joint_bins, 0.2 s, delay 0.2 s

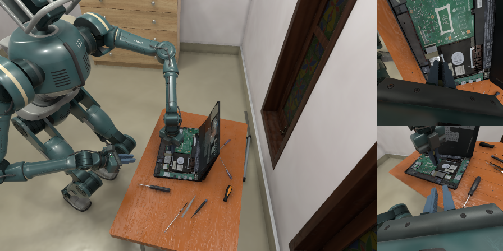R joints 0 35 -40 112 -130 30 -27, 380 -36 134, 46 75 -48, 85 -53 0, 14. L joints 81 23 -123 77 89 -52 -38, 480 144 71, 0 0 -100, 100 -9 0, 9. Torso joints 245. Base. Camera 894 -559 1069, -30 64 -71, 88 47 5

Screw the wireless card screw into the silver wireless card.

128 128 128 129 128 129 129 31 130 128 126 129 129 129 40 0 127 128 128 128
